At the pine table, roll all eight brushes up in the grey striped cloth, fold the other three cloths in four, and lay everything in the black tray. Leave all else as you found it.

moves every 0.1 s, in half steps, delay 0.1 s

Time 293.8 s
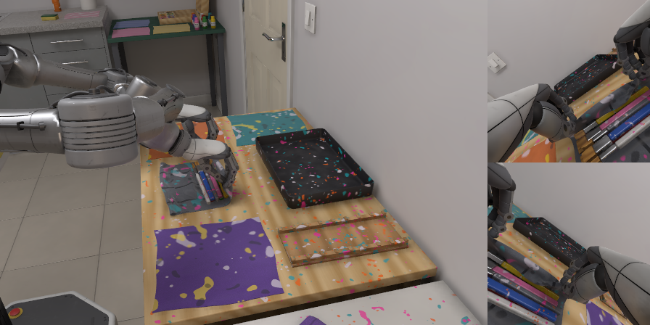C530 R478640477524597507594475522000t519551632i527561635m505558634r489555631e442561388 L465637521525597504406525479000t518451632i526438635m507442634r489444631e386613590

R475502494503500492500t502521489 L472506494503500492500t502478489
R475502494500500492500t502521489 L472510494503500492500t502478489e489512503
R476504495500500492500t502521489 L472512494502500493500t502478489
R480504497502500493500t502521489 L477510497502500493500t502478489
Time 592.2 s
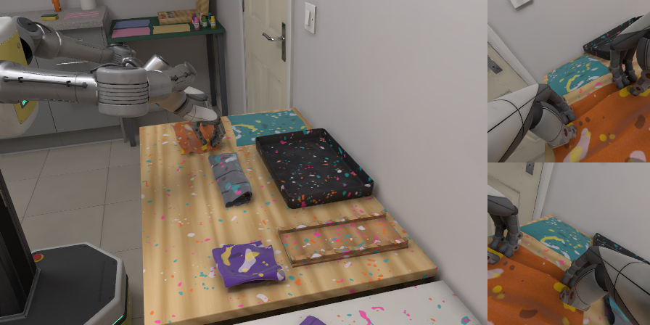C530 R464651556501599516598496521013t516536634i525564635m507566635r489564632e431572460 L453651592508599486402505478009t517459632i525435635m507432634r489435631e371611665

Rt500501500i499500500m500498500r500501500 Lt499498500i500502500m500502500r500502500
Rt500502499i500498499m500499500r500498500 Lt499498500r500502500
Rt500505498i500496499m500498500r500497500 L497498500500498503500t499499500
Rt500506498r500496500 Lt499498500i500502500m500502500r500502500
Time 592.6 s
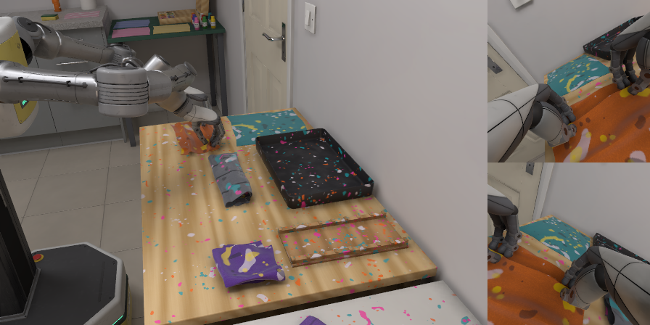C530 R464651556501599516598496521009t517539634i524563635m507565635r489563631e431572460 L453651592508599486402505478005t518457632i525437635m507434635r489438631e371611665

Rt500505499 L499500499500500500500t499498500
Rt500502500 Lt499498500i500502500
Rt499502500i500498500 Lt500498499i499502499m500502499r500502500
Rt500503500m500499500r500499500 Lt500498499i499502499
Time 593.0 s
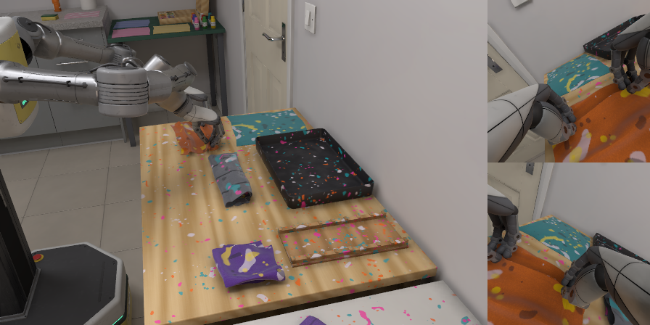C530 R464651556501599516598496521002t518544633i524560634m507564635r489559631e431572460 L453651592507599486403504478000t518454632i525439634m507436635r489440631e371611665

Rt500503499i500497499 Lt499498500r500502500
Rt500503499m500498500r500498500 Lt499498500i500502500
Rt500504499i499496499r500498500 Lt499498500
Rt500504499 Lt499498499m500501500
Rt500504499 Lt500498499i500503499r500501500
Rt500504499m500499500r500499500 Lt500498499m500502500
Rt500504499 Lt500498499
Rt500504499r500499500 Lt500498499
Rt500504499i500496499m500499500r500499500 Lt500498499
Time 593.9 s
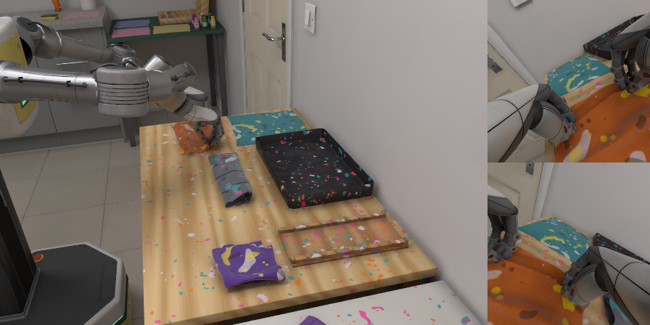C530 R464651556501599516598496521000t518544633i524559635m507561634r489557631e431572460 L453651592507599486403504478000t518454632i525440634m507439634r489442631e371611665

L499496499t500498499
R497496500t500505499r500499500 L497494500t500498499
R497494500i499496499m500498500 L497492500t500498499
R499492499r500499500 L499492499t500498500
R500490500t500505498i499495499r500498500 L499492499t500498500
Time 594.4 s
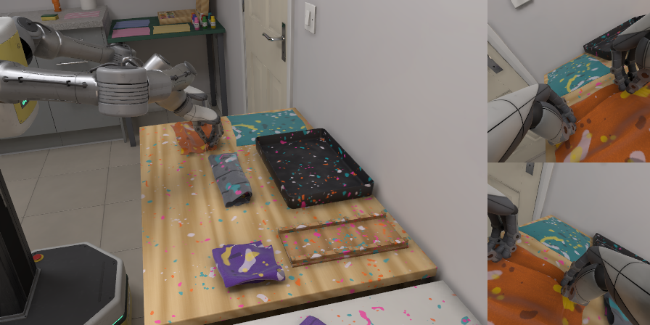C530 R463650556501599516598496521000t518545634i525558635m507560635r489556631e431572460 L453650592507599486403504478000t518454632i525440634m507440634r489443631e371611665

R500490500t500506498m500499500 L499490499t500498500
R497492500t500506498i499494498 L497490500t500498499
R497492500t500505498m500499500 L497490500t500497499
R497490500t500505498 L500492500t500497499
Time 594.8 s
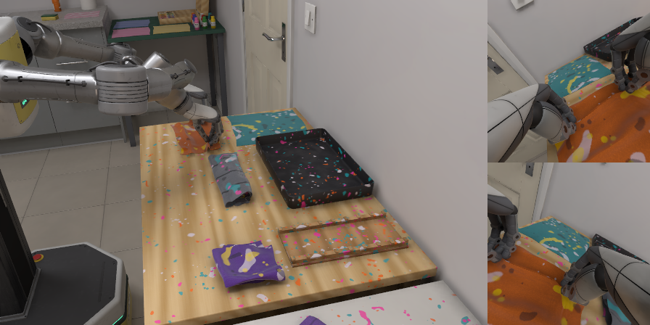C530 R464649556501599516598496521000t518546633i525558636m507559635r489554632e431571460 L453649592507599486403504478000t518454632i525440634m507440634r489443631e371610665

R499490499t500506498 L500492500t500498499
R499492499t500506498 L499492499t500498499
R499492499t500506498 L499490499t500498499
R497492500t500506498 L499490499t500498500
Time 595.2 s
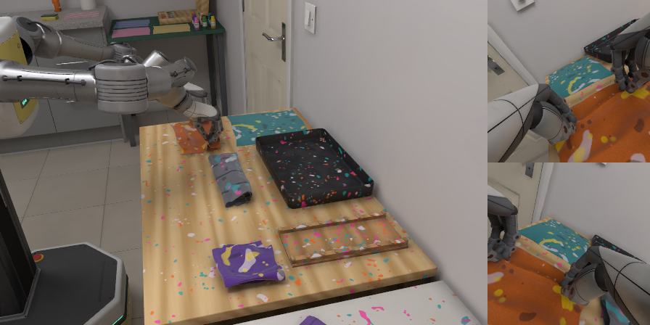C530 R464647556501599516598496521000t518545633i524557636m507559635r489554632e431570460 L453647592507599486403504478000t518454632i525440634m507440634r489443631e372610665

R497492500t500506498 L497492500t500498500
R499492499t500506498 L497494500t500498499
Rt500506498 Lt500498499
Rt500506498 Lt500498499r500501500
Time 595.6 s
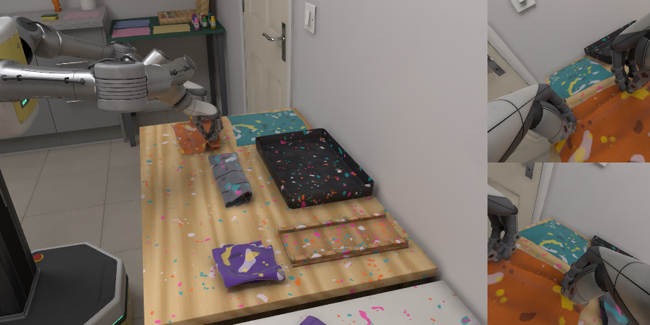C530 R464646556501599516598496521000t518545633i524557636m507559635r489554631e430570459 L453646592507599486403504478000t518453632i525440634m507440634r489443631e372609666

Rt500506498 Lt500498500
Rt500506498 Lt500498500
R497496500t500506498 L497494500t500498499
R496490498501500501500t500506498 L497490500t499498499
R493482498t500506498 L496480498500500503500t500498499
R493474498500498503500t500506498 L494474497t499505502i500498501m500499501r500501500
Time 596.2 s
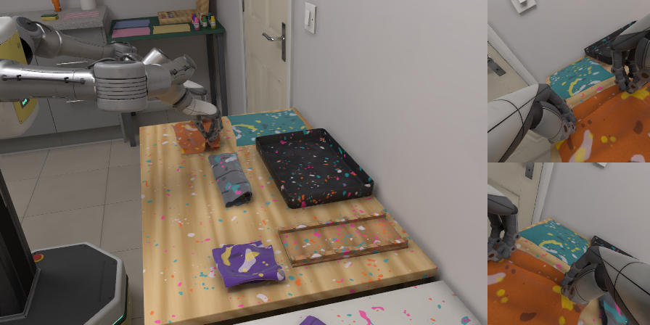C530 R463645556500599516598497521000t518546633i525557636m507559635r489554631e430569459 L453645592507599486403504478000t518453632i524441634m507440634r489443631e372608666

R493478498t500506498 L496478498t499502502i500501501m500502501r500504500
Rt500506498 Lm500503501r500502500
Rt500506498 Lt500498501i500504501m500504501r499500500
Rt500506498 Li500504500m500504500r500499500
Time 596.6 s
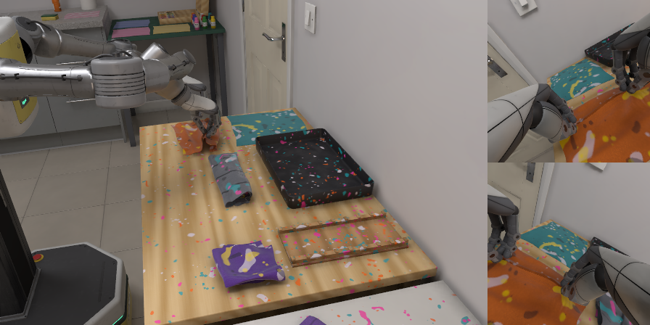C530 R462642556499599516598498522000t518546633i525557636m507559635r489554631e430567458 L452642592506599485402503478000t518456634i525441635m507441635r489446631e373606666

Rt500506498 Lt500496499i500502499m500501500r500499500
Rt500506498 Lt501491497i499505498m499503499
Rt500506498 Lt501492497
Rt500506498 Lt500495498i500504499m500502499
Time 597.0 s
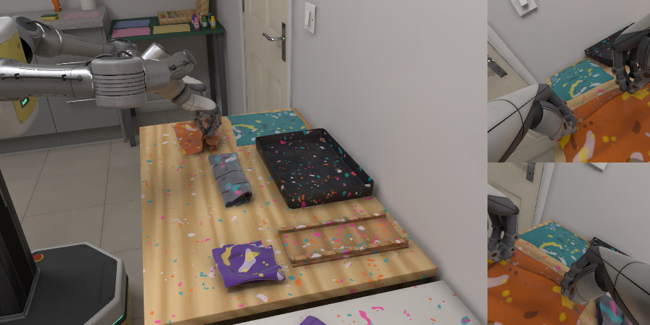C530 R462642556499599516598498522000t518546633i525557636m507559635r489554631e430567458 L452642592506599486402503478000t518453634i525443636m506444635r489445631e373606666

Rt500506498 Lt500497499i500503499m500500499r500499500
R499496499t500506498 Lt500499500i500502499m501500500
R499494499t500506498 Lt499504500i499498499m500496500r500496500
R499492499t500506498 L499496499t499506500i500496500m500496501r500495500
R497492500t500506498 Lt499504500i500497500
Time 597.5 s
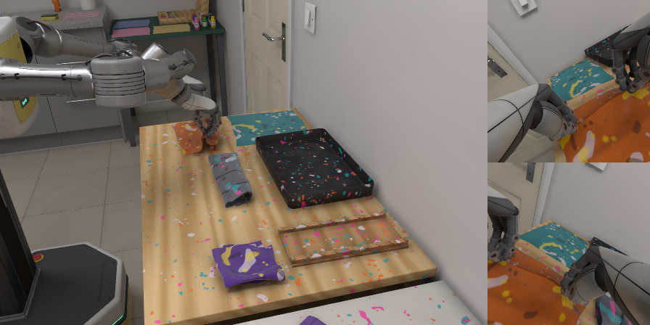C530 R463641556499599516598498522000t518546633i525557636m507559635r489554631e430567458 L452642592506599486402503478000t518456634i525442635m507443635r489442631e373606666

R497490500t500506498 L501496499499500499500t499503500m500498500
R499490499t500506498 Lt499503500i500497500m500497500r500497500
R499488499t500506498 L501498499t499504500i500497500m500497500r500497500
R499488499503500500500t500506498 L501496499m500497500r500497500
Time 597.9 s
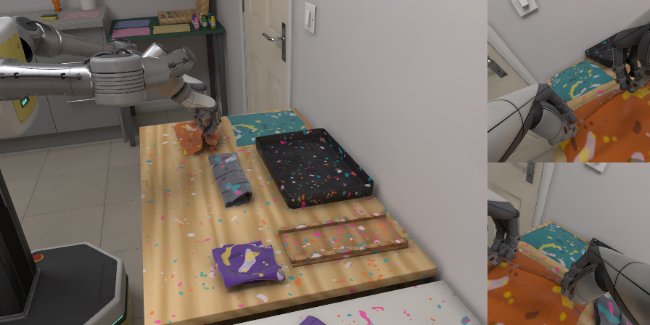C530 R463639556499599516598498522000t518546633i525557636m507559635r489554631e430565458 L453641592506599485402503478007t517461634i525438635m506438635r489438631e373607666

R497488500t500506498 L501496499499500499500i500498500m500498500r500498500
R496488498t500506498 L501496499t500502500i500497500m500497500r500497500
R497488500t500506498 Lt500503500i500497500m500497500
R499488499t500506498 L500496497i500497500m500497500r500497500
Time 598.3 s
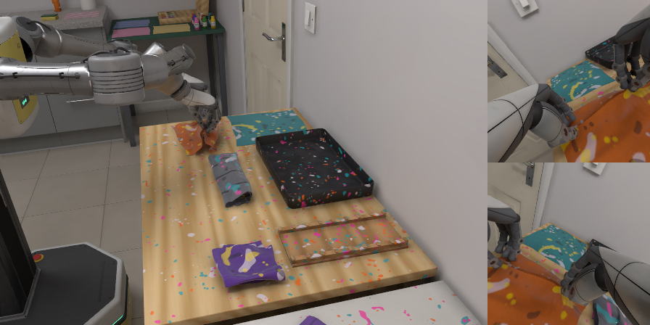C530 R462637556499599517598497522000t518546633i525557636m507559635r489554631e430565457 L454641591507599484403503478012t516463634i525435635m506436635r489435631e373607666

R499488499t500506498 L500496497500500497500t500502500i500498500m500498500
R499488499t500506498 Lt500503500i500497500m500497500r500497500
R499490499t500506498 L500498500
Rt500506498 Lt500503500i500497500m500497500r500497500
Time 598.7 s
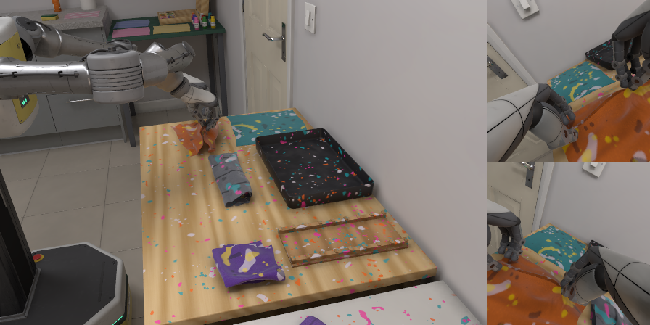C530 R462635555499599517598497522000t518546633i525557636m507559635r489554631e430563457 L454641591508598484403504478018t516467634i525432635m507432635r489432631e373607666

R497496500t500506498 Lt499505500i500495500m500495500r500494500
Rt500506498 L499498499t499507500i500493500m500492500r500492500
Rt500506498 Lt499506500
Rt500506498
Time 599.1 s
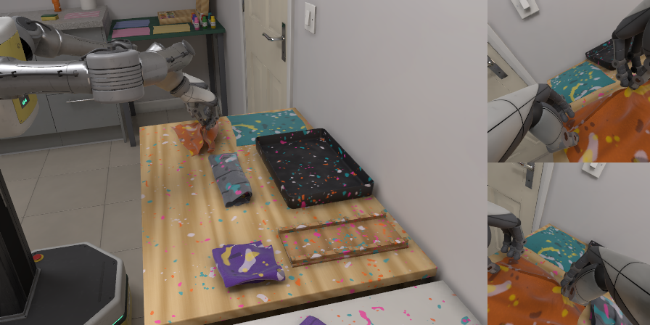C530 R462635555499599517598497522000t518546633i525557636m507559635r489554631e429563457 L454641591508598484403504478031t515473634i525426635m507425635r489425631e373607665

Rt500506498
Rt500506498 Lt500499500i500501500m500501500r500501500
Rt500506498 L499498499t500502500i500498500m500498500r500498500
Rt500506498 L500502497t500500499i499500500m500501500r500501500
Rt500506498 L502506496497502500500t499504500i500496500m500497500r500497500
Rt500506498 L502510496t500501500i500499500m500501500r501500500
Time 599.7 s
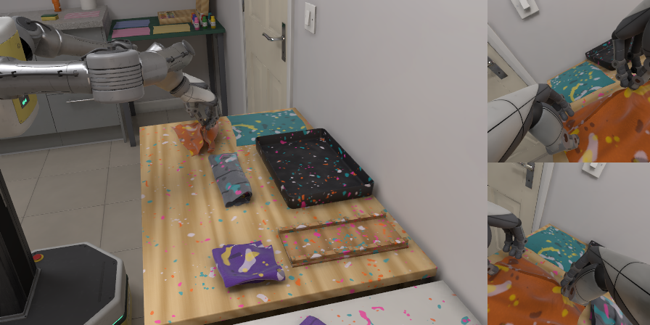C530 R462635556499599517598497522000t518546633i525557636m507559635r489554631e429563457 L454641591508598484403504478036t514475634i525423635m507423635r489422631e373607665

Rt500506498 L502512496t499504500i500496500m500496500r500496500
Rt500506498 L500514494t500501500i500500501m500499500r500499500
Rt500506498 L499514496t499503500i500497500m500496500r500496500
Rt500506498 L499514499r500498500
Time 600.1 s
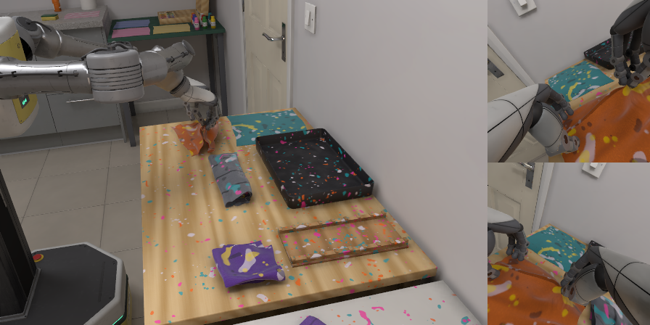C530 R462635556499599517598497522000t518546633i525557636m507559635r489554631e429563457 L455644590508598483402504479042t514478634i525420636m507420635r489420631e373609665

Rt500506498 L499516499499500501500
Rt500506498 L499516499t500499500i500501500m500501500r500501500
Rt500506498 L499516499500500500500t500501500i500499500m500499500r500499500
Rt500506498 L499514499
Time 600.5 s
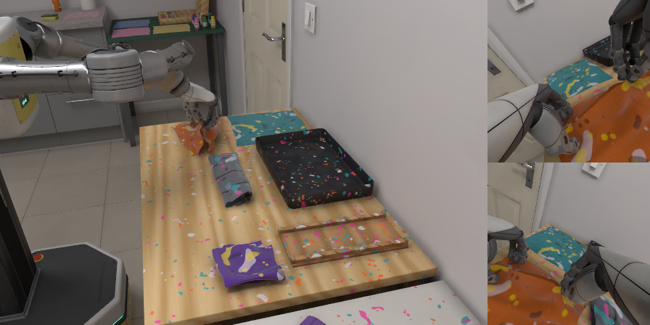C530 R462635556499599517598497522000t518546633i525557636m507559635r489554631e429563457 L455648590507598482402503479044t514479634i525419635m507419635r489418631e372611664

Rt500506498 L499512499
Rt500506498 L497508500
Rt500506498 L497504500
Rt500506498
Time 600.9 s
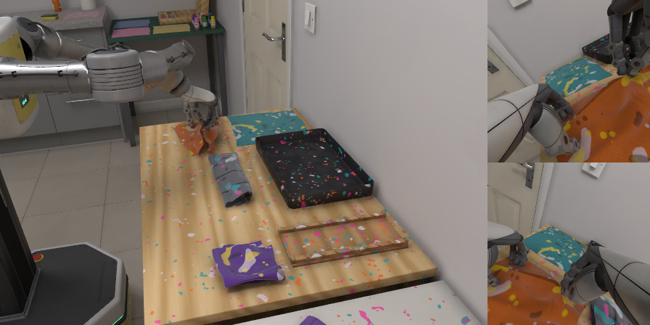C530 R462635555499599517598497522000t518546633i525557636m507559635r489554631e429563457 L455650590507598483402503479047t513481634i525418635m507417635r489417631e372613663

Rt500506498
Rt500506498
Rt500506498 Lt500499500m500501500
Rt500506498 Lt500498500i500501500r500504500
Rt500506498 Lt500493499i500503499m500502499r500506500
Rt500506498 Lt501489498i499506499m500503499
Rt500506498 Lt501489498i499506499m500503499r500504500
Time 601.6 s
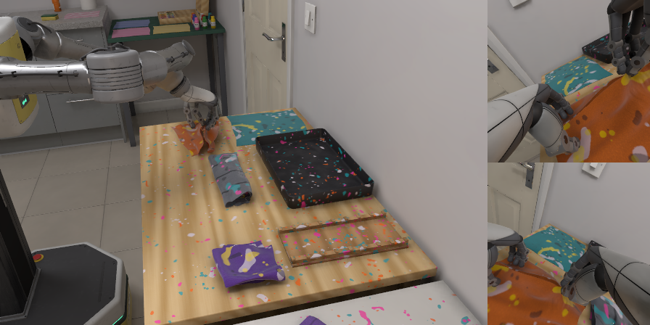C530 R462635555499599517598497522000t518546633i525557636m507559635r489554631e429563457 L455651590507598483402503479043t514478634i525419635m507418635r489420631e372613663

Rt500506498 Lt500492499i500505500m500503500
Rt500506498 Lt500495499i500504500m500503500r500503500
Rt500506498 Lt499496500i500504500m500504500r500503500
Rt500506498 Lt499496500i500504500m500504500r500503500
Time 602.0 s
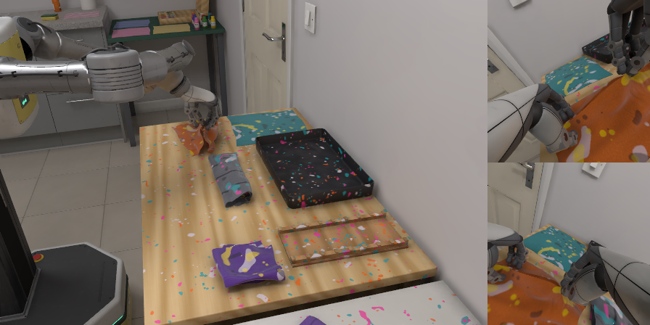C530 R462635555499599517598497522000t518546633i525557636m507559635r489554631e429563457 L455651590507598483402503479027t516467632i524425634m507422635r489424631e372613663

Rt500506498 Lt499496500r500503500
Rt500506498 L497500500t500496499i500503500m500503500r500504500
Rt500506498 Lt500496499i500503500m500504500r500504500
Rt500506498 Lt499497499i500503499
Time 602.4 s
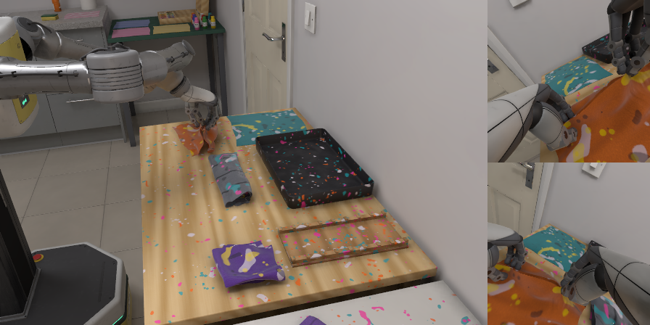C530 R462635555499599517598497522000t518546633i525557636m507559635r489554631e429563457 L455651590507598483402503479019t517463632i524429634m507426634r489428631e372613664

Rt500506498 Lt499497500i500503500m500503500r500503500
Rt500506498 Lt499498500i500503500m500502500
Rt500506498 Lt499498500i500502500m500502500r500502500
Rt500506498 Lt499497500i500503500m500503500r500503500
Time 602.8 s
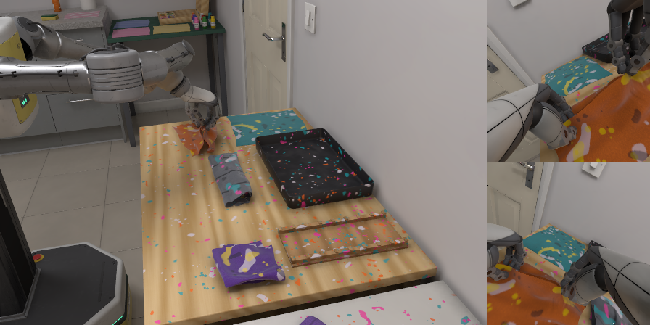C530 R462635555499599517598497522000t518546633i525557636m507559635r489554631e429563457 L455651590507598483402503479012t517460632i524433634m507430634r489432631e372613664

Rt500506498 Lt499497500
Rt500506498 Lt499497500i500502500m500502500
Rt500506498 Lt499497499i500503499m500503499r500503500
Rt500506498 Lt499497499
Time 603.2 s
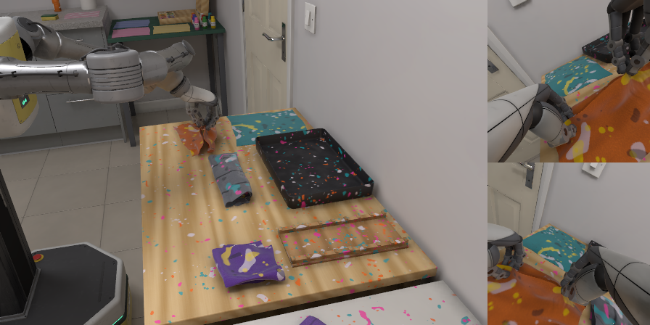C530 R462635555499599517598497522000t518546633i525557636m507559635r489554631e429563457 L455651590507598483402503479006t518457632i524436634m507433635r489435631e372613664

Rt500506498 Lt499497499i500503499
Rt500506498 Lt499498500m500501500
Rt500506498 Lt499498500r500501500
Rt500506498 Lt499498499m500501500
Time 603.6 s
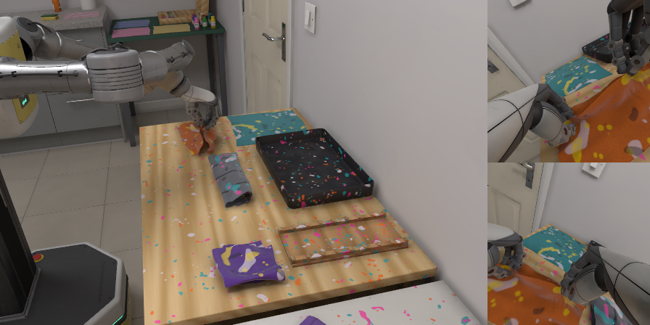C530 R462635555499599517598497522000t518546633i525557636m507559635r489554631e429563457 L455651590507598483402503479002t518455632i525438634m507435634r489437631e372613664

Rt500506498 Lt499497499m500502500r500502500
Rt500506498 Lt499497499i499502500
Rt500506498 Lt499498499
Rt500506498 Lt499497499
Rt500506498 Lt499497499i500503499m500501500
Rt500506498 Lt499497499
Rt500506498 Lt499497499
Rt500506498 Lt500496499r500501500
Rt500506498 Lt500496499
R497496500t500506498 L499494501t500496499
R497494500t500506498 L499488501t500496499m500502500
R497492500t500506498 L496480501501498501500t500496499
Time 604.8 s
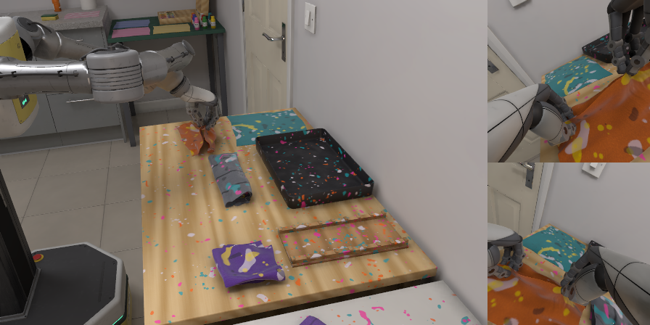C530 R462635556499599517598498522000t518546633i525557636m507559635r489554631e429563457 L455650590507598483402503479001t518455632i524438634m507437634r489440631e372613664

R496492498501500501500t500506498 L494474503t500496499
R496490498t500506498 L496468504t500496498i500504499r500501500e508476506
R496490498t500506498 L494466503501500501500t500496498
R496488498499500501500t500506498 L493464501t500496499m500502499
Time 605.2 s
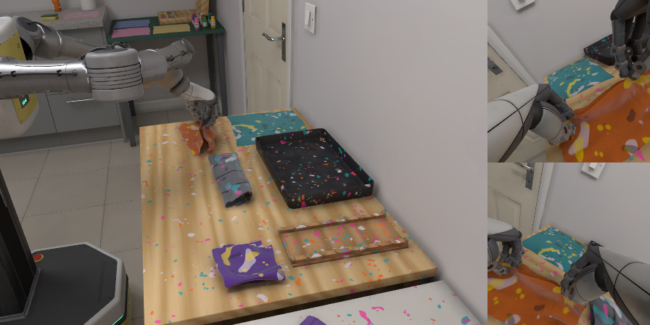C530 R462633555498598518598498522000t518546633i525557636m507559635r489554631e429562456 L454646591507598483403503478001t518455632i525438634m507438635r489440631e373610665

R494488497t500506498 L494464503500500503500t500495499i499504499
R493486498499500501500t500506498 L494464503500500503500t500495499
R493486498500500503500t500506498 L492468500501500504500t500495498
R493486498500500503500t500506498 L489472500501500504500t500495498r500501500
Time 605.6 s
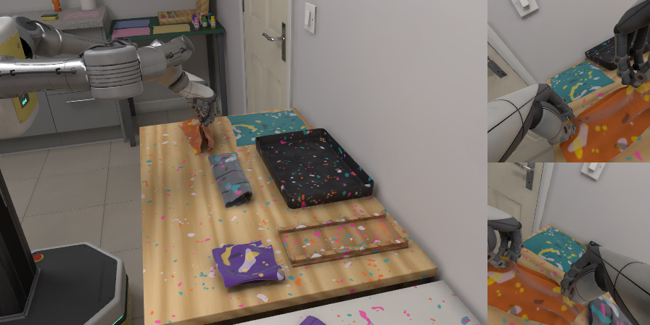C530 R461631555497599517598499522000t518546633i525557636m507559635r489554631e429561456 L453639591505598483402501478001t518455632i525438635m507438635r489441631e374605666

R489486497498500504500t500506498 L489472500500500506500t500495498m500502499
R483482497497500506500t500505498 L484472498498500507500t500495499
R480480497498500507500t500505498 L482472495498500507500t500495499
R479480495498500507500t500506498 L479472495500500508500t500495499
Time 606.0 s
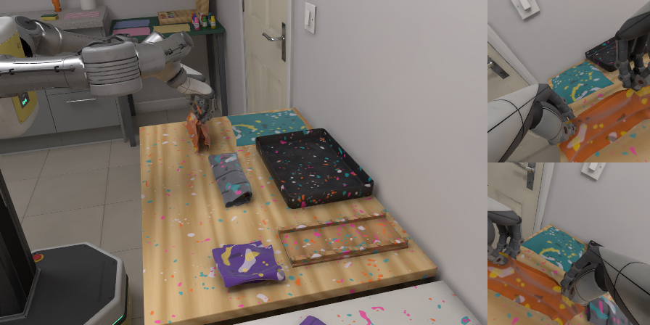C530 R459628555494599516598502522000t518546633i524557636m507559635r489554631e429559456 L451633591501599483403497478001t518455632i524438635m507438634r489442631e375601666

R479480495497500508500t500506498 L479474495500500508500t500495498i499505499
R477478497497500508500t500506498 L477476497500500508500t500494498m500503500
R477478497497500508500t500506498 L477476497500500508500t500494498
R479482495498500507500t500506498 L480478497500500508500t500494498i500506498r500501500
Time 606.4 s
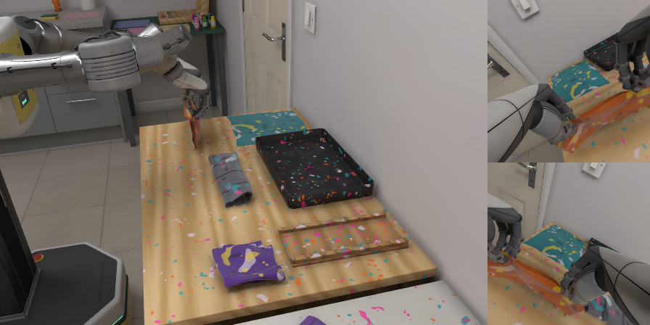C530 R455624554488598514597508521000t518546633i524557635m507559635r489554631e428556455 L447628590495598483403492478000t518455633i524438635m507438634r489442631e376598667

R482486495498500507500t500506498 L482482495t500493498m499503499
R487490495t500506498 L487488495498500504500t500493498
R493492498500500503500t500506498 L492492497t500493497i499506498r500501500
Rt500506498 L496496498500500503500t500492497
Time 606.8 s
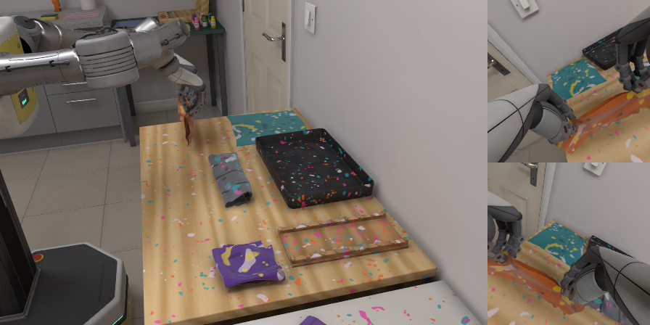C530 R451621553484598513597513521000t518546633i524557635m507559635r489554631e428554455 L443625589491598482403487478000t518455633i525439635m506439635r489443631e377595667

R497498500t500506498 Lt500492497
Rt500506498 Lt500492497
Rt500506498 Lt500492497
Rt500506498 Lt500492498
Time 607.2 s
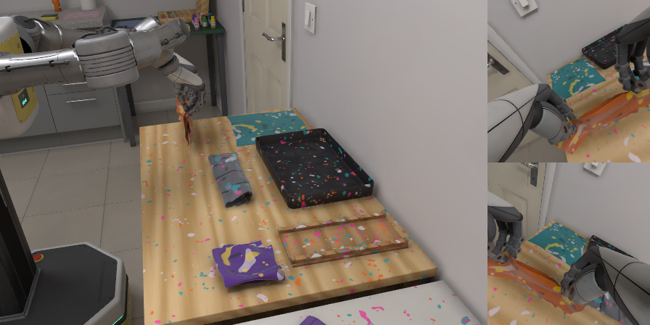C530 R451621553483598513597514521000t518546633i524557635m507559635r489554631e428554455 L443624589490598482404486478000t518455633i525439635m506440635r489444631e377595667

Rt500506498 Lt500492498
Rt500506498 Lt500492497
Rt500506498 Lt500492497i499507498m500503499
Rt500506498 Lt500492497r499501500
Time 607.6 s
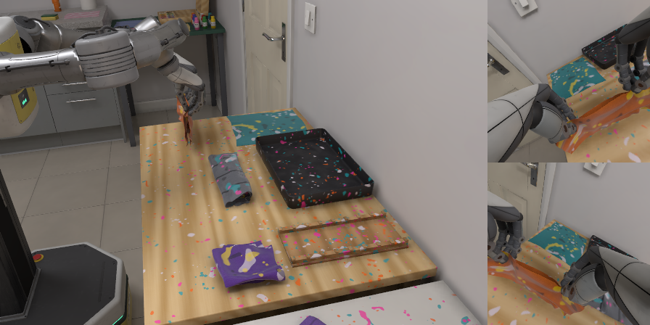C530 R451621553483598513597514521000t518546633i524557635m507559635r489554631e428554455 L443624589490598482404486478000t518455633i525439635m506439635r489444631e377595667

Rt500506498 Lt500492497
Rt500506498 Lt500492497r500501500
Rt500506498 Lt500492497
Rt500506498 Lt500492497
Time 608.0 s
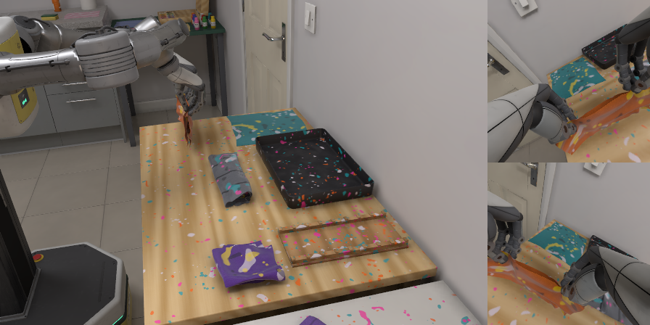C530 R451621553483598513597514521000t518546633i524557635m507559635r489554631e428554455 L443624589490598482404486478000t518456633i525439635m506440635r489445631e377595667

R499500499499500501500t500506498 L500500500t500491497
R501506499t500506498 L501506501t500491497
R504514502498500504500t500506498 L506514503500502503500t500491497e500500500
R507522502497498506500t500506498 L508520503498502504500t500491497
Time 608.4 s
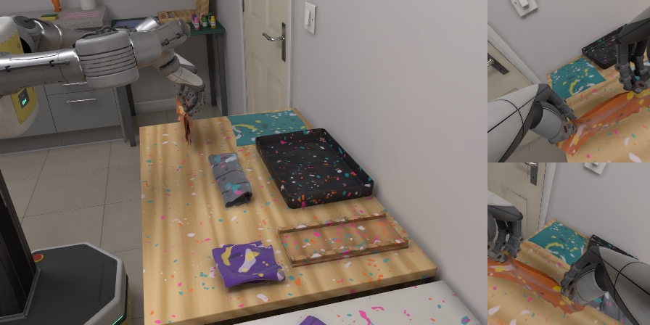C530 R451622553483598512597514521000t518546633i524557635m507559635r489554631e428555455 L443625590490598482404486478000t518456633i525439635m506440635r489445631e377595667

R511524503497498506500t500506498 L511520503497502506500t500491497
R517524503498500507500t500506498 L514522503498500507500t500491497
R520524503498500507500t500505498 L520524503498500507500t500491497
R523528503500500508500t500505498 L523526503498500507500t500491497
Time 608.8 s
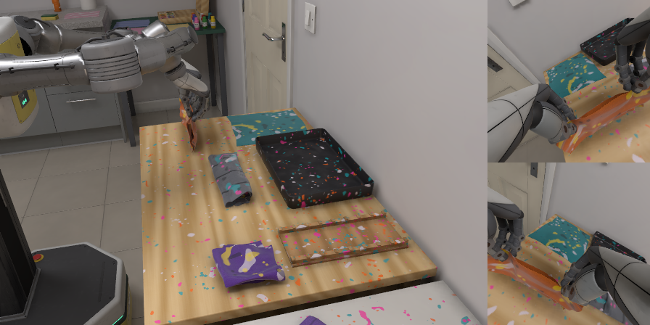C530 R454627554478597510596519522000t518546633i524557636m507559635r489554631e429558457 L445630590485597481404481479000t518456633i525439635m506440635r489445631e378596666

R527530505500500508500t500505498 L524528505497500508500t500491497
R530530505498500510500t500506498 L527528505498500510500t501491497
R531528506497500508500t500506498 L528526506498500510500t501491497
R530528508498502507500t500506498 L528524506498498510500t501491497
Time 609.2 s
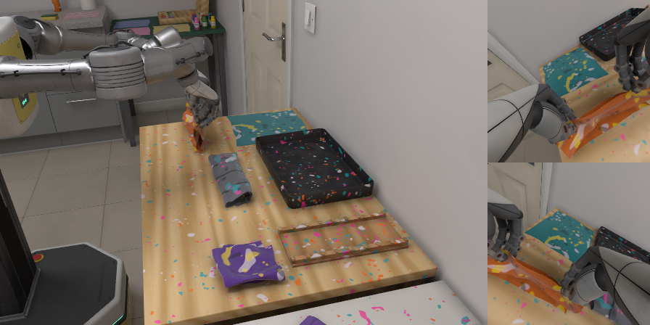C530 R459633555471595509594526522000t518546633i524557635m507559635r489554631e430563460 L451636591478595479406474480000t518456633i525439635m506440635r489445631e379598664

R530526505500502508500t500506498 L527522505498498507500t501491497
R530526505498500510500t500506498 L527520505498500507500t501491497
R530526505498500510500t500506498 L527520505497500508500t501491497m500503499
R531524506498500510500t500505498 L525520506498500510500t501491497
